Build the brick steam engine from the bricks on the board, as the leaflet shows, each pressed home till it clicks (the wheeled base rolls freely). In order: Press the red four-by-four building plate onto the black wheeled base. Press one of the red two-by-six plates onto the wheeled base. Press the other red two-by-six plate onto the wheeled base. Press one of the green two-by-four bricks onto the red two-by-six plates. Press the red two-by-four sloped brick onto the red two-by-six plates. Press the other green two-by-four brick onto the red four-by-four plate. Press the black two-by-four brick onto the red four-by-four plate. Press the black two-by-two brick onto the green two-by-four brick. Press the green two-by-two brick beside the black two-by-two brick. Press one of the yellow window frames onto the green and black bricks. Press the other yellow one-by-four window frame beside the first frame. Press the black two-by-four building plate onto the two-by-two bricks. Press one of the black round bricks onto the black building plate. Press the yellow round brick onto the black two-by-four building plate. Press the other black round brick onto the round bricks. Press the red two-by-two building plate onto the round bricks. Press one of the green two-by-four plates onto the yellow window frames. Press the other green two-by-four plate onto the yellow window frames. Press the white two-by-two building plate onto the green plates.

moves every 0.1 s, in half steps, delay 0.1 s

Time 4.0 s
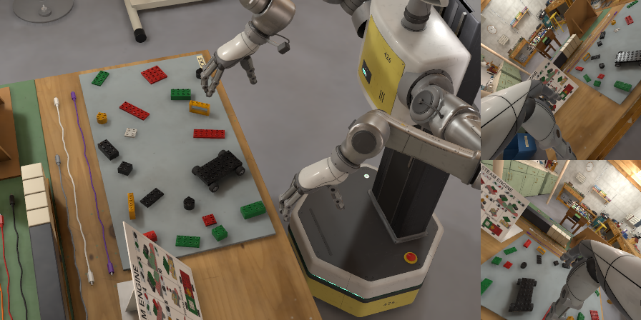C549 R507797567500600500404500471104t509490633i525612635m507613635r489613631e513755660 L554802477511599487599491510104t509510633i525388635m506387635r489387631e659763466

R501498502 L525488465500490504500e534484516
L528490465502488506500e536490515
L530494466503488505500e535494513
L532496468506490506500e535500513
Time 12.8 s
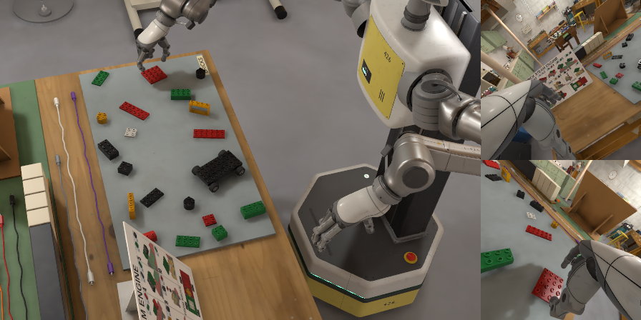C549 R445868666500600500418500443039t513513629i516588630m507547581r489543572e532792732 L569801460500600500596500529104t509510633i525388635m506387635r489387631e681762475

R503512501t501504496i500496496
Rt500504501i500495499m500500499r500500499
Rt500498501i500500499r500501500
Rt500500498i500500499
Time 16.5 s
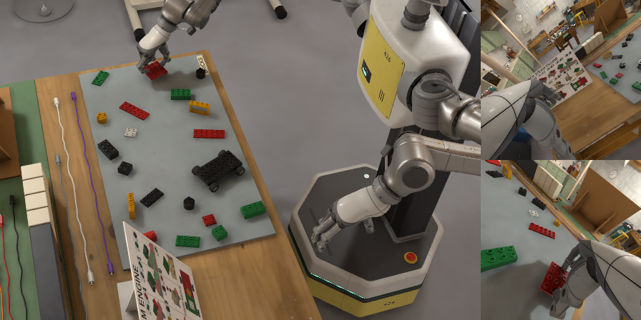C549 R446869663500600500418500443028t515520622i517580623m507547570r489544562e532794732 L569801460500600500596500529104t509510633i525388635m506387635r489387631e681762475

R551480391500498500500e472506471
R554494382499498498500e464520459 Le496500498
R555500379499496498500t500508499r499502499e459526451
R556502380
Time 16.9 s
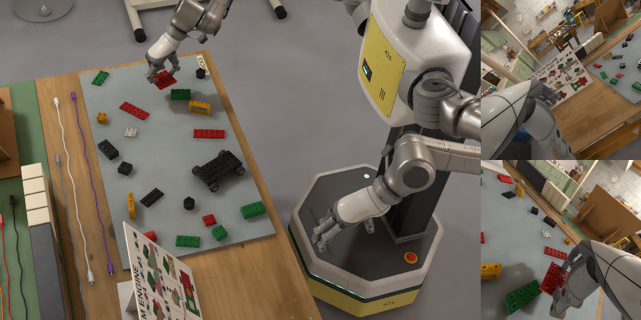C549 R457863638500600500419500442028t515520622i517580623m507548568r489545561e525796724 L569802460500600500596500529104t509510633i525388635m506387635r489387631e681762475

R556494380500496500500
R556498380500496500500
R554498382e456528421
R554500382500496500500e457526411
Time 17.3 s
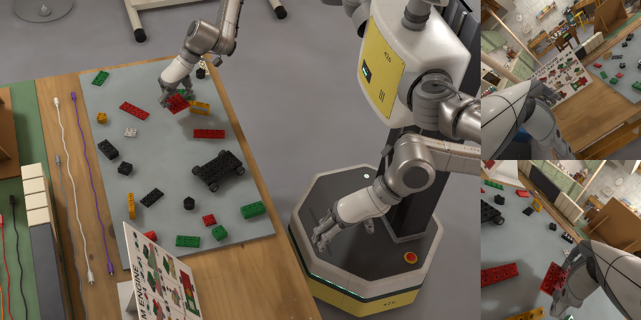C549 R468863615500600500420500440028t515520623i517580623m507548568r488547560e518801714 L569801460500600500596500529104t509510633i525388635m506387635r489387631e681762475

R556498380e460524405
R556500380498496501500e464524397
R556498380498496501500e470522395
R554498384e476520389
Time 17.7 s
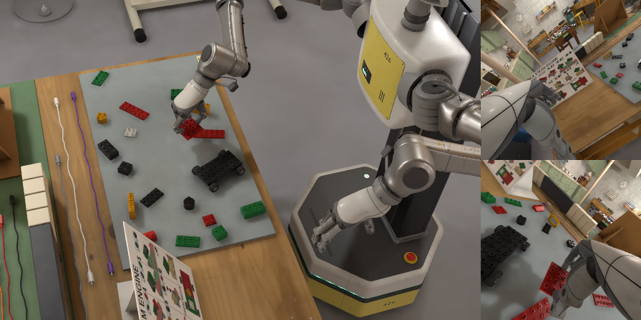C549 R479863589500600500422500438028t515520623i517580623m507548568r488547560e510806694 L569801459500600500596500529104t509510633i525388635m506387635r489387631e681762475

R553498390500498500500e483516392
R547502403e490514404
R539504420498498501500e496512417
R527510447
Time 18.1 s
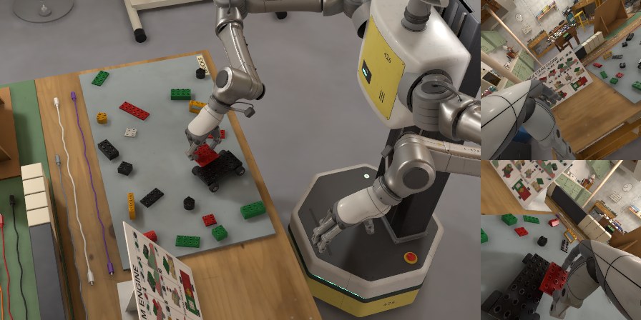C549 R490863565500600501423501437028t515520623i517580623m507548568r488547560e506809671 L569801459500600500596500529104t509510633i525388635m506387635r489387631e681762475

R517514470
R507510488
hold
hold
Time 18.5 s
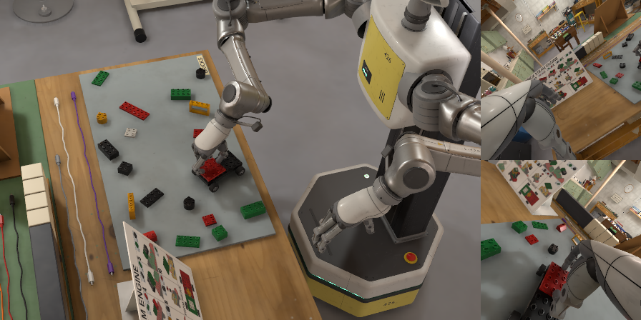C549 R494866557500600500423500436028t515520623i517580623m507548568r488547560e507811663 L569801460500600500596500529104t509510633i525388635m506387635r489387631e681762475

hold
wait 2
R500498504
hold
hold
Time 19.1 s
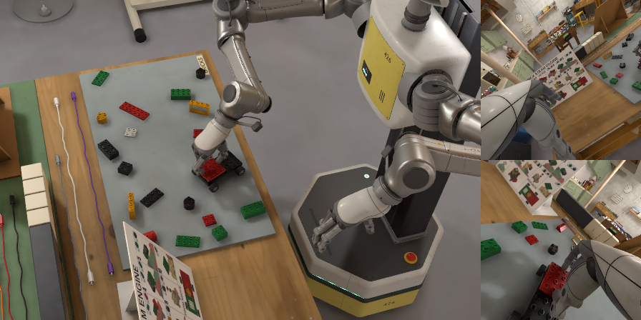C549 R494866557500600500423500436028t515520623i517580623m507548568r488547560e507812663 L569801459500600500596500529104t509510633i525388635m506387635r489387631e681762475

hold
R501502502500502500500
R501506502500504500500t500508498
R500508504
R500506504498502501500
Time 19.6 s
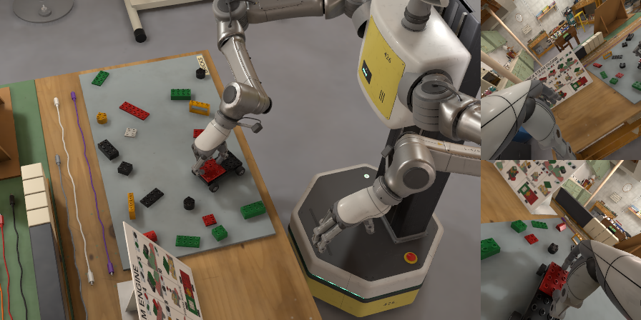C549 R494867557500600500422500438028t515520623i517580623m507548568r488547560e507812663 L569801459500600500596500529104t509510633i525388635m506387635r489387631e681762475

R501504502
R501504502
Rt500508499
Rt500508499
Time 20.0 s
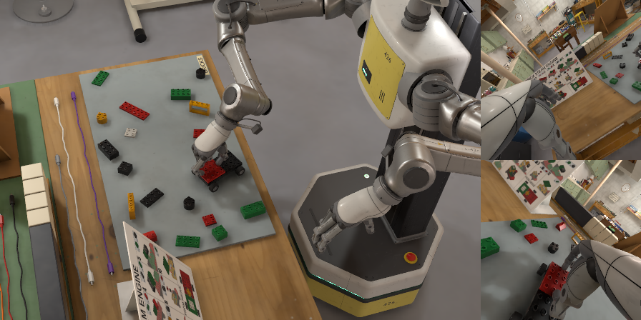C549 R494868557499600499422499438028t515520622i517580623m507548568r488547560e507813663 L569801460500600500596500529104t509510633i525388635m506387635r489387631e681762475

Rt500508499
Rt500508499
R502502503t500508499
R502512503t500508499
R502522503t500508499
R502532503t500508499
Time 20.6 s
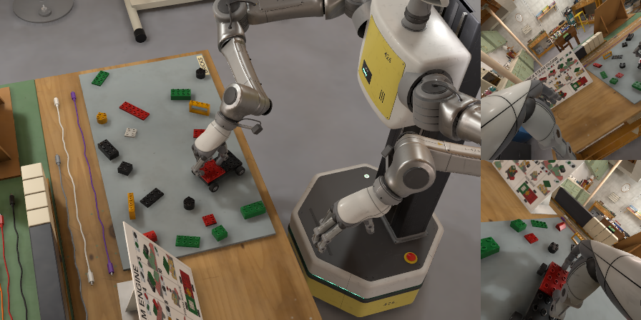C549 R494868557499600499422499438028t515520622i517580623m507548568r488547560e507814663 L569801460500600500596500529104t509510633i525388635m506387635r489387631e681762475

R502540503
R502544503
R502546503
hold
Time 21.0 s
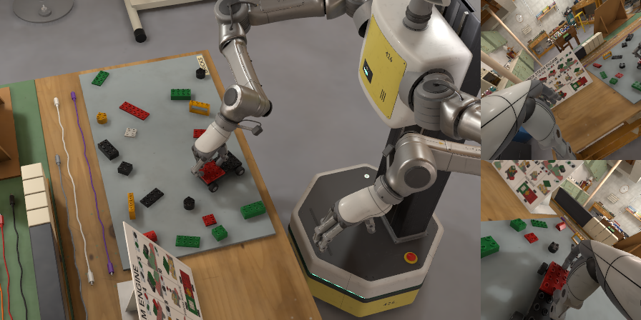C549 R494869557498600498422498438029t515519620i517581621m507548568r488547560e507815663 L570801460500600500596500529104t509510633i525388635m506387635r489387631e681762475

R503542505
R503530505
R503518505
R503508505
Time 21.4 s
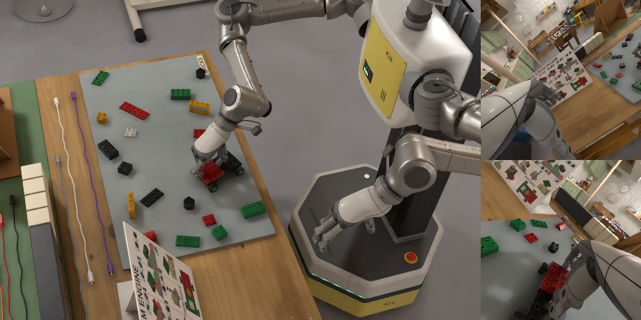C549 R493869557499600499422498438029t515519620i517581621m507548568r488547560e507815663 L569801460500600500596500529104t509510633i525388635m506387635r489387631e680762475

R505500504
R503500505
hold
R502502503
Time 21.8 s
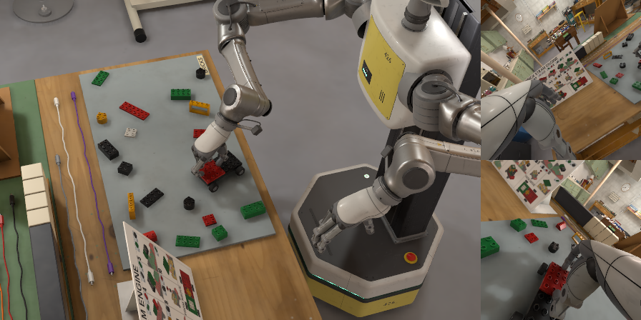C549 R494869557500600499421499438028t515520622i517580623m507548568r488547560e507815663 L569801459500600500596500529104t509510633i525388635m506387635r489387631e681762475

hold
hold
R501512502e501502497
R501520502e502508499
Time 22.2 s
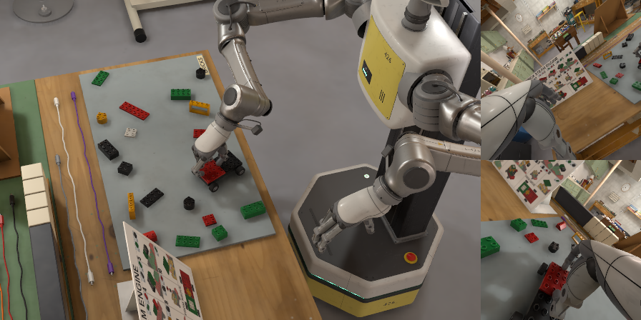C549 R494869557499600499421499438028t515520622i517580623m507548568r488547560e507815663 L569801460500600500596500529104t509510633i525388635m506387635r489387631e681762475

R502530503e503514498
R502538503
R502544503
R503546505
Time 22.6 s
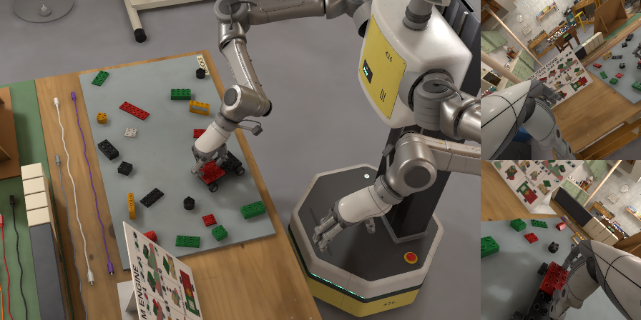C549 R494869557499600498422498438029t515519620i517581622m507548568r488547560e507815663 L570801460500600500596500529104t509510633i525388635m506387635r489387631e681762475

R503546505
R503544505
R503532505
R506516506
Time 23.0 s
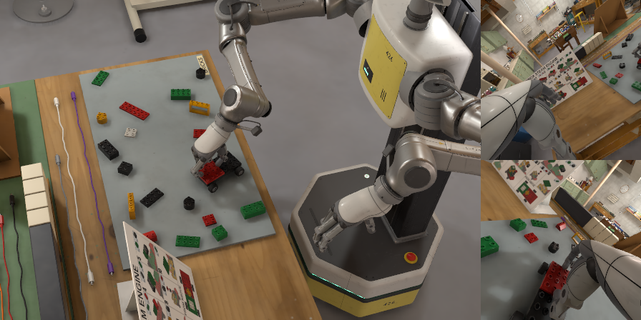C549 R493870557499600498422498438029t515520620i517581621m507548568r488547560e507815663 L570801460500600500596500529104t509510633i525388635m506387635r489387631e680762475

R505506504
R505500504
R502500503
R502500503
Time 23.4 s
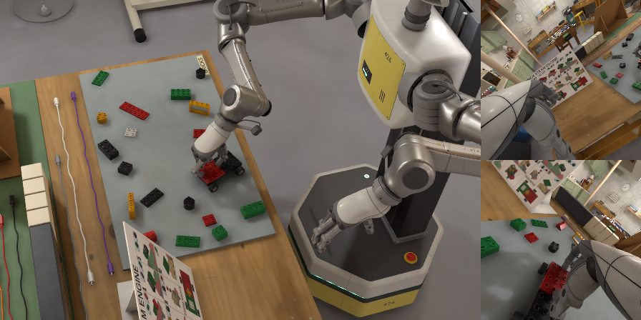C549 R494869557500600499421499438028t515520622i517580623m507548568r488547560e507814663 L569801459500600500596500529104t509510633i525388635m506387635r489387631e681762475

hold
hold
hold
R501510502
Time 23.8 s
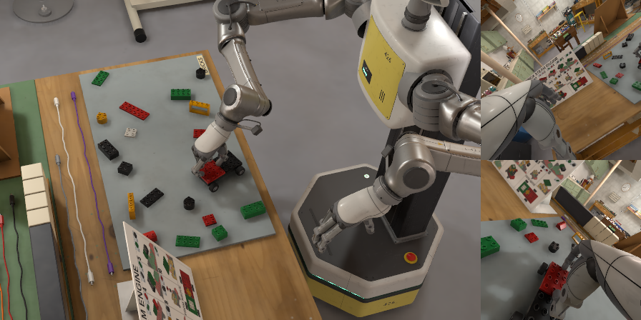C549 R494869557500600499422499438028t515520622i517580623m507548568r488547560e507814663 L569801459500600500596500529104t509510633i525388635m506387635r489387631e681762475

R501518502
R502526503
R502532503
R502534503
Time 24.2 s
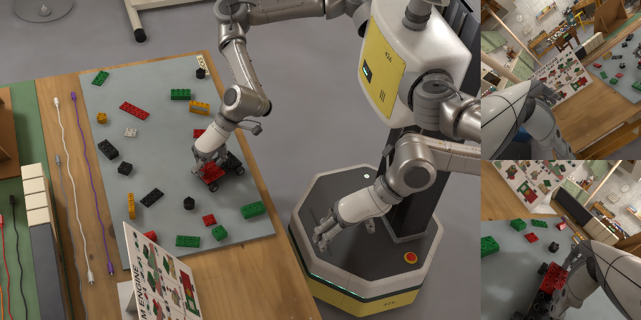C549 R494869557499600499422498438029t515520621i517581622m507548568r488547560e507815663 L569801460500600500596500529104t509510633i525388635m506387635r489387631e681762475

R502536503
hold
hold
R505544504
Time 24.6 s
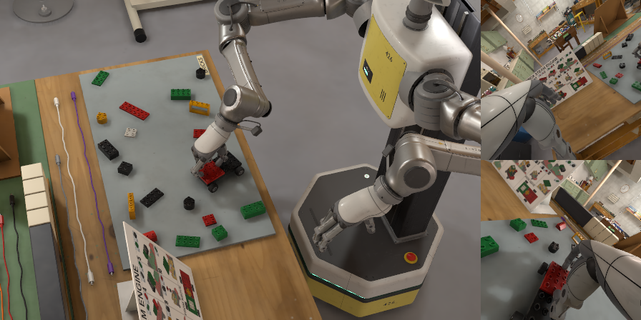C549 R493870557499600498422498438029t515519620i517581622m507548568r488547560e507815663 L569801460500600500596500529104t509510633i525388635m506387635r489387631e681762475

R505552504
R506554506
hold
hold
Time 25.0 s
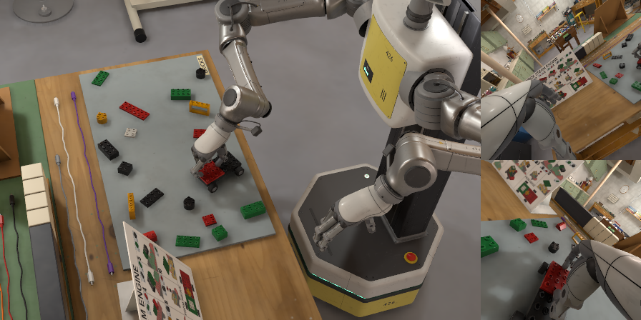C549 R493870557499600498422498438029t515520619i517582621m507548568r488547560e508816663 L570801460500600500596500529104t509510633i525388635m506387635r489387631e680762475

R505552504503500498500
hold
hold
R506534506
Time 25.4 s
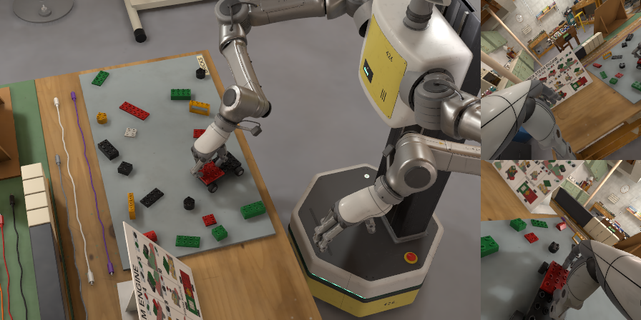C549 R493870557499600498422498438029t515520619i517582621m507548568r488547560e507816663 L570801460500600500596500529104t509510633i525388635m506387635r489387631e680762475

R506518506e499498498
R505508504
R505502504
R505502504
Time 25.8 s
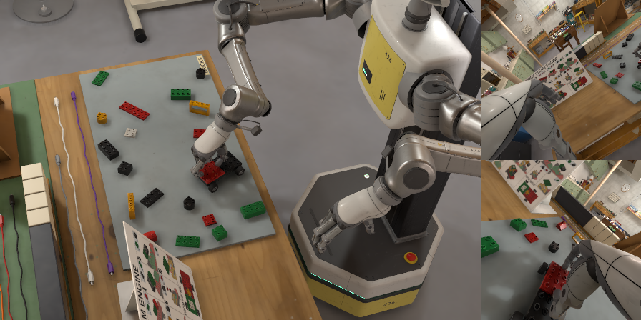C549 R493870557500600499422499438029t515520621i517581622m507548568r488547560e507814663 L569802459500600500596500529104t509510633i525388635m506387635r489387631e680762475

hold
hold
hold
R501506502
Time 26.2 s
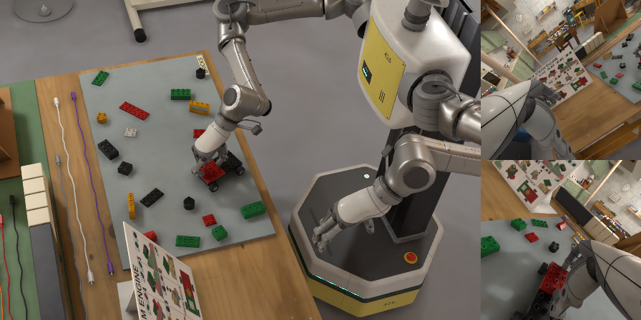C549 R494869557500600499422499438028t515520622i517580623m507548568r488547560e507814663 L569801460500600500596500529104t509510633i525388635m506387635r489387631e681762475

R501508502
hold
hold
R501498502
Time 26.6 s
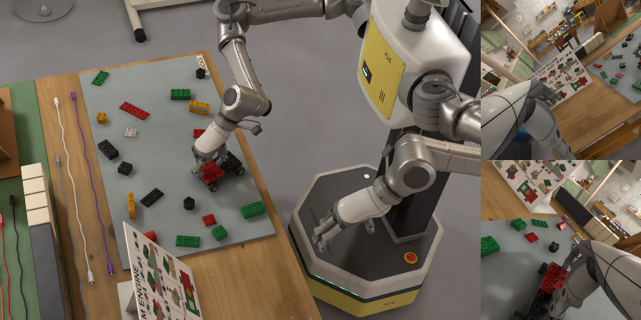C549 R494869557500600499422499438028t515520622i517581623m507548568r488547560e507814663 L569801460500600500596500529104t509510633i525388635m506387635r489387631e681762475

hold
hold
hold
hold
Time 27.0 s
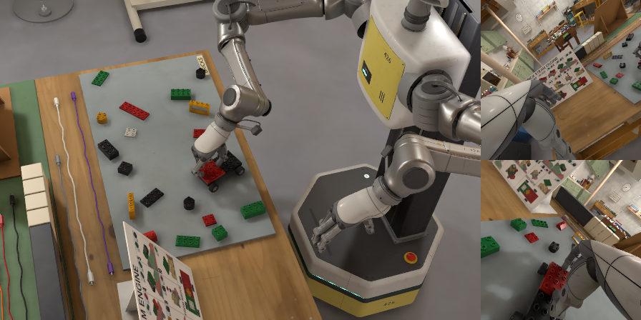C549 R494869557500600500422500438028t515520622i517580623m507548568r488547560e507814663 L569801459500600500596500529104t509510633i525388635m506387635r489387631e681762475

Rt500508498
Rt500505500i501495500m500500503r501498503
Rt499499502i500501502m500500506r501497507
Rt499497501i499505503m500497509r500497510
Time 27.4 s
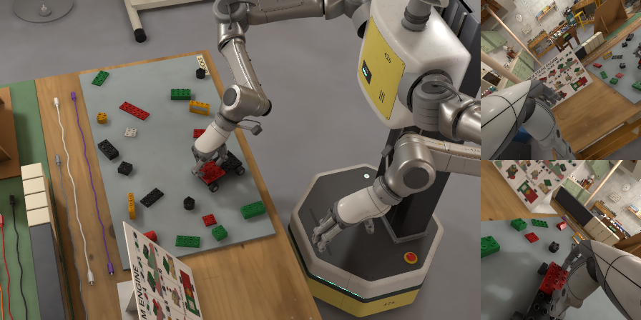C549 R494869557500600499422499438028t515520623i517580624m507548570r489546562e507814663 L569801460500600500596500529104t509510633i525388635m506387635r489387631e681762475

Rt499496501i499506503m500499509r500498507
Rt499495501i500507502r500500504
R499504503500498500500i500507502
R501508502500486500500t499496502i500501500
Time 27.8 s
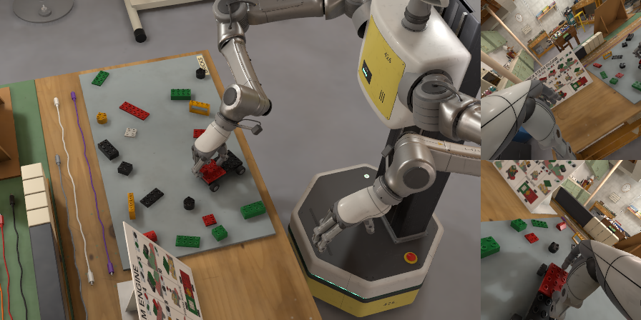C549 R494869557499600499422499438032t514518624i516586627m507547579r489543570e507814663 L569801460500600500596500529104t509510633i525388635m506387635r489387631e681762475

R502512503500472500500
R502512506500468500500i500498500
R497512507500474500500t499496503i500499500
R495512508500496500500
